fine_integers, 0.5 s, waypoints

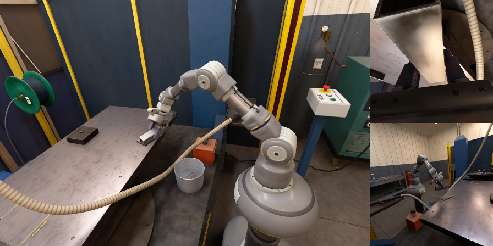R 644 -146 385, 37 28 -89, -86 47 -21, 44. Camera 179 644 983, 28 -81 -52, -95 -29 -6
64431,-14624,38540,-14075,22616,594,4436

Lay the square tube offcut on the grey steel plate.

70902,-19798,38382,-14538,22327,3303,3425
